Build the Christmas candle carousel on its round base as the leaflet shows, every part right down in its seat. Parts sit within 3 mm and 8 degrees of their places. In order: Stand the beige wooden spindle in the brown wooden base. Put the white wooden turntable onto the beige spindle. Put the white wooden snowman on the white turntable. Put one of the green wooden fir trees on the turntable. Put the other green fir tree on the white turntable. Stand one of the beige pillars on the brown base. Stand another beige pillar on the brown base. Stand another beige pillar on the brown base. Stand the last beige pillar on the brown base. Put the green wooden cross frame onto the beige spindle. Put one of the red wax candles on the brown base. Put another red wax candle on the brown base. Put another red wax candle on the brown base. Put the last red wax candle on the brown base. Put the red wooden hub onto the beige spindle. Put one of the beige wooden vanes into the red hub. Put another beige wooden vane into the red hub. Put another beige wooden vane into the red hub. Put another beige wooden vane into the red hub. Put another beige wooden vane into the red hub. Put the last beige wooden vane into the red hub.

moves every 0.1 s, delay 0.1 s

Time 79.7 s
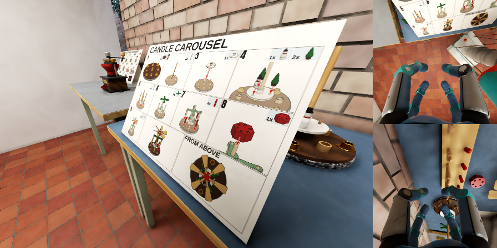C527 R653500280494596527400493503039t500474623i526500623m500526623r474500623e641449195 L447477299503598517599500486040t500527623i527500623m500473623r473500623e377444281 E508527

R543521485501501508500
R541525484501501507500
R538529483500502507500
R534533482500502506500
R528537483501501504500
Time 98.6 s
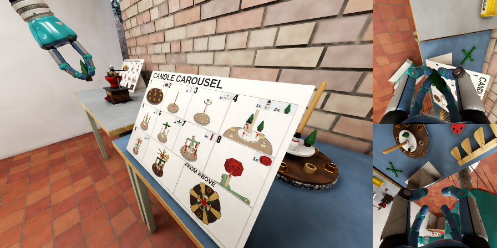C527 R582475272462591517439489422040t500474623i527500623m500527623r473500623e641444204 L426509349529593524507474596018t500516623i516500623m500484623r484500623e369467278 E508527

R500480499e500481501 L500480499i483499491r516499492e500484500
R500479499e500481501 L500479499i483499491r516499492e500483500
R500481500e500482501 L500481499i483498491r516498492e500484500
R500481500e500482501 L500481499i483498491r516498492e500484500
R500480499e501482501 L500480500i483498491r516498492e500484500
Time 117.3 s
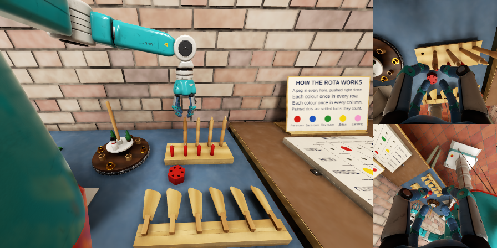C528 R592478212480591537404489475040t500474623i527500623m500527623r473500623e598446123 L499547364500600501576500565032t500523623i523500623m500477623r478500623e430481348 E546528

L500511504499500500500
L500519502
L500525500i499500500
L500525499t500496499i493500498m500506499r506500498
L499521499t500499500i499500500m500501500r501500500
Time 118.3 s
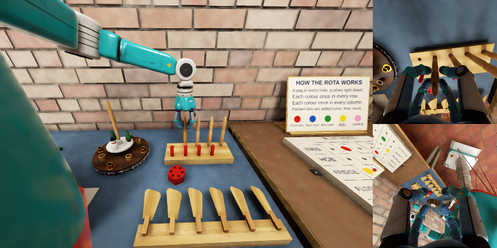C528 R592478212480591537404489475040t500474623i527500623m500527623r473500623e598446123 L499562365500600500576500565028t500521623i519500623m500480623r481500623e432488347 E546528

Lt500495500i495500500r505500500
Lt500495500i495500500m500504500r504500500
Lt500495500i495500500m500504500r504500500
Lt500495500i495500500m500504500r505500500
Lt500495500i495500500m500504500r505500500
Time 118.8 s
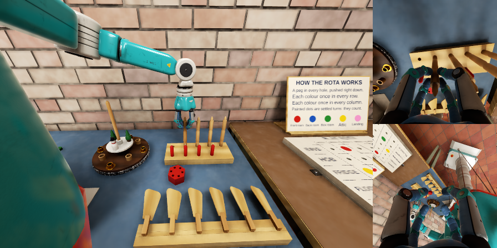C528 R592478212480591537404489475040t500474623i527500623m500527623r473500623e598446123 L499562365500600500576500565017t500515623i514500623m500484623r485500623e432488347 E546528

Lt500499500i500500499m500504500r500500499
L500499499t500496498i493500497m500505498r506500497
Lt500489493i483500490m500515491r516500490
Lt500483489i475500484m500523485r524500485
Lt500483489i475500483m500524484r525500483
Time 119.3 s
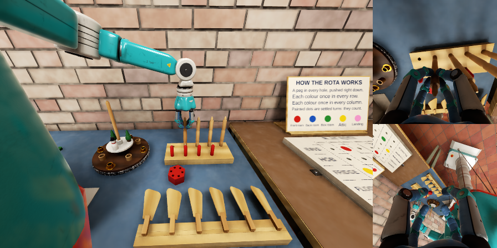C528 R592478212480591537404489475040t500474623i527500623m500527623r473500623e598446123 L499562365500600500576500565011t500512623i512500623m500487623r487500623e432488347 E546528

Lr525500484
hold
Lr524500484
hold
hold
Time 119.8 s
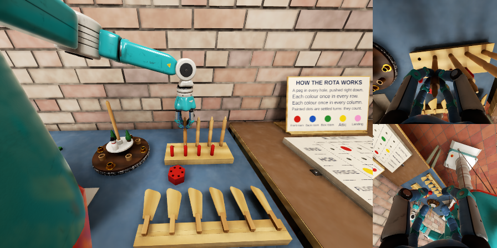C528 R592478212480591537404489475040t500474623i527500623m500527623r473500623e598446123 L499562365500600500576500565010t500511622i511500623m500488622r488500622e432488347 E546528

L500487500
L499476499
L495473497
L489474495
L479472490
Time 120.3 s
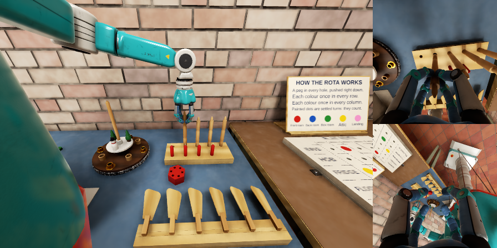C528 R592478212480591537404489475040t500474623i527500623m500527623r473500623e597446123 L498554365500600500576500565010t500511622i511500623m500488622r488500622e430484348 E546528

L469470484500501500500
L462472481
L460475480
L458479480
L456484479499501500500
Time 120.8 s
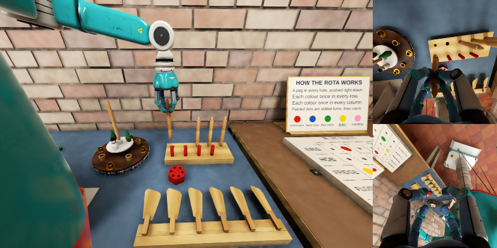C528 R592478212480591537404489475040t500474623i527500623m500527623r473500623e598446123 L481540356500600501577499564010t500511622i511500623m500488622r488500622e412470343 E546528

L455490479
L453496480
L453503482
L453508483500501500500
L453512486e487473471
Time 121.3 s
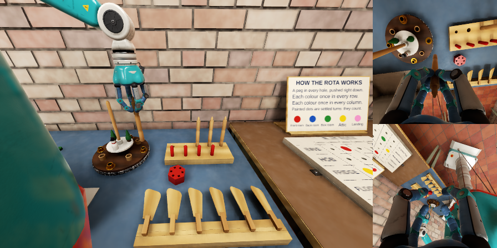C528 R592478212480591537404489475040t500474623i527500623m500527623r473500623e598446123 L456536345500600500578500563010t500511622i511500623m500488622r488500622e395450326 E546528

L453515489
L453515494499501500500
L452515499
L454513507
L458511512
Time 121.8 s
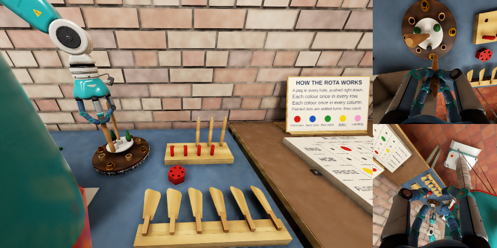C528 R592478212480591537404489475040t500474623i527500623m500527623r473500623e598446123 L430545341500600500579500561010t500511622i511500623m500488622r488500622e390438314 E546528

L470510511
L483509508m500524484r524500485
L493506505501501500500
hold
hold
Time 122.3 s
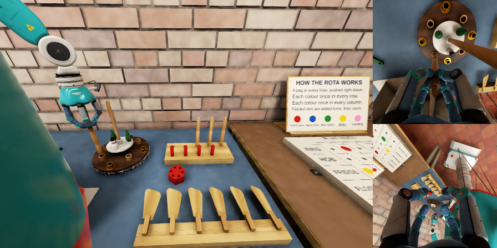C528 R592478212480591537404489475040t500474623i527500623m500527623r473500623e598446123 L416550346500600500579500561010t500511622i511500623m500488622r488500622e390438313 E546528

hold
hold
L500500500
hold
L500501500499500501500
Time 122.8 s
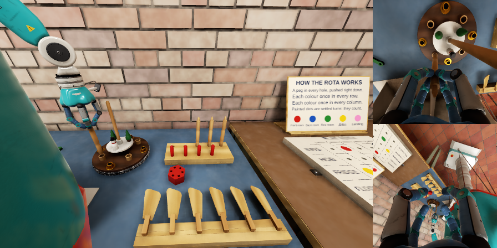C528 R592478212480591537404489475040t500474623i527500623m500527623r473500623e598446123 L416550346500600500579500561010t500511622i511500623m500488622r488500622e390438314 E546528

L501503500499500502500
L500504500
L500503499
L500503499
L500504499
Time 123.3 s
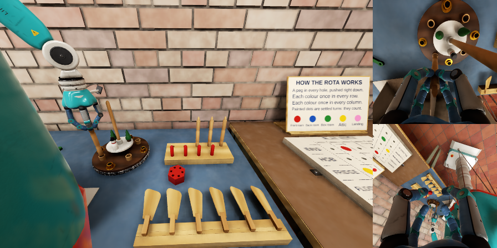C528 R592478212480591537404489475040t500474623i527500623m500527623r473500623e598446123 L416552346498600500579502561010t500511622i511500623m500488622r488500622e390439315 E546528

L499504500t500485491m499524483
L500504500
L500505500
L500505500
L499504500
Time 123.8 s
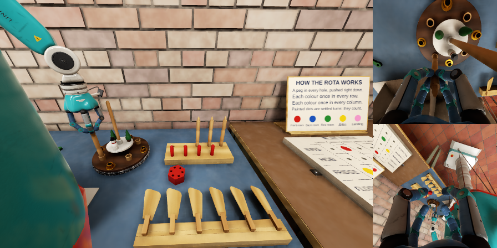C528 R592478212480591537404489475040t500474623i527500623m500527623r473500623e598446123 L416555346498600499579502561010t500511622i511500623m500488622r488500622e391442317 E546528

L499504499
L500504499
hold
L500499500
hold
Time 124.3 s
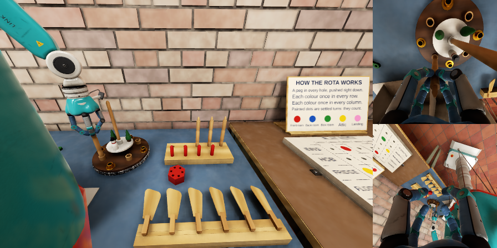C528 R592478212480591537404489475040t500474623i527500623m500527623r473500623e598446123 L416557346498600500579502561010t500511622i511500623m500488622r488500622e391443318 E546528

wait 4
Lt500488493i481500489m499519488r518500489
Lt500496498i493500497m500507497r507500497
Lt500501500i501500500m500499500r499500500
Lt500502500i502500500m500498500r498500500
Lt500503500i503500500m500497500r497500500
Lt500504500i504500500m500496500r496500500
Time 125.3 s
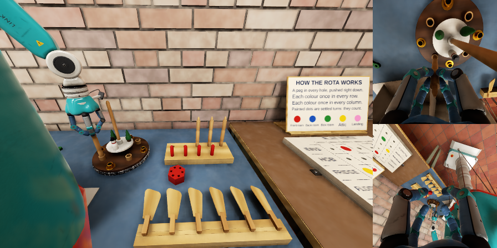C528 R592478212480591537404489475040t500474623i527500623m500527623r473500623e598446123 L416557346498600500579502561014t500513623i513500623m500486623r486500623e391443318 E546528

Lt500507500i508500500m500493500r493500500
Lt500506500
hold
hold
hold
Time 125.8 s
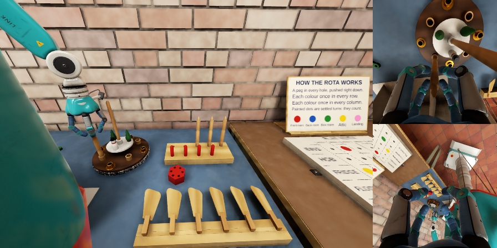C528 R592478212480591537404489475040t500474623i527500623m500527623r473500623e598446123 L416557346498600500579502561028t500521623i521500623m500479622r479500623e391443318 E546528

Lt500501500
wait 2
L500487500
L500475500
L499470500
L501472499t500501500i501500500m500499500r499500500
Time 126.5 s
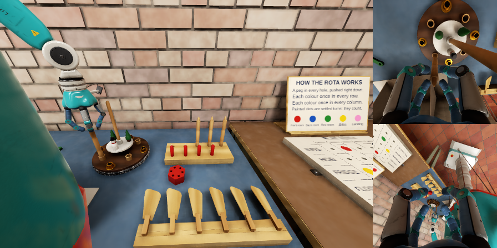C528 R592478212480591537404489475040t500474623i527500623m500527623r473500623e598446123 L416551346498600500579502561030t500522623i522500623m500478623r478500623e391439315 E546528

L509478498
L519485496
L533489494499499500500
L544491493
L549493495500499500500
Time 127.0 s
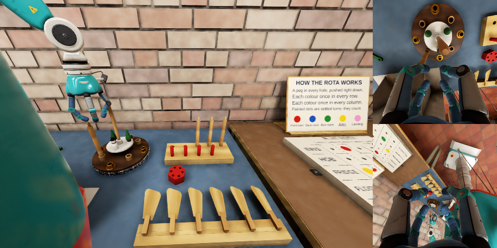C528 R592478212480591537404489475040t500474623i527500623m500527623r473500623e598446123 L428541344498600499579502561032t500523623i523500623m500478623r478500623e391435312 E546528

L551496498
L551499503
L551501508
L550503513500499499500
L549504516501499499500
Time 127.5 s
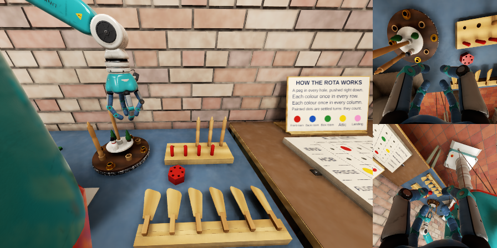C528 R592478212480591537404489475040t500474623i527500623m500527623r473500623e598446123 L456541345499600499578502562032t500523623i523500623m500477623r478500623e395450326 E546528

L548506518501499500500
L547507519e536536528
L547506521500499499500
L547505521501499499500
L547505520
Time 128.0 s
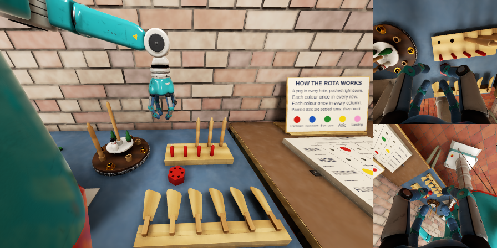C528 R592478212480591537404489475040t500474623i527500623m500527623r473500623e597446123 L482545356499600499577501564032t500523623i523500623m500477623r478500623e412472342 E546528

L547503519
L547500516
L546497512
L536499508
L523501504
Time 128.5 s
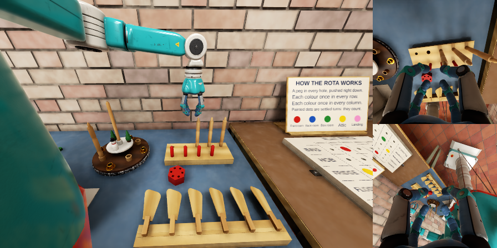C528 R592478212480591537404489475040t500474623i527500623m500527623r473500623e597446123 L508547365499600499576501564032t500523623i523500623m500477623r478500623e437484349 E546528

L511501501
L502501500
hold
hold
hold
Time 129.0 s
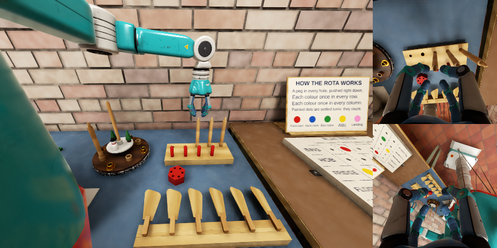C528 R592478212480591537404489475040t500474623i527500623m500527623r473500623e597446123 L512548366500600500576501564032t500523623i523500623m500477623r478500623e443486349 E546528

hold
hold
hold
L500507499500499500500
L501516499501499500500
